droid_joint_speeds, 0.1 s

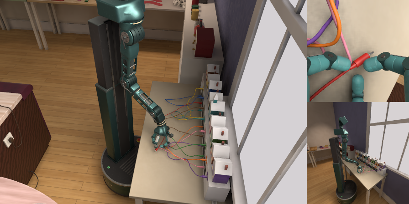R joints 0 -15 82 -2 -32 126, 344 -81 10, 15 -54 -83, -73 -62 28, 22, tips 0 -21 137, 16 9 136, -16 9 136. Torso joints 826. Base. Camera 939 -867 1309, -47 57 -67, 77 64 2

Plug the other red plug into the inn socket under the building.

[0.00, 0.00, 0.00, 0.00, 0.00, 0.00, 0.87, 0.000, 0.000, 0.000, 0.000, 0.000, 0.000, 0.000, 0.000, 0.000, 0.000, 0.000, 0.000, 0.00]
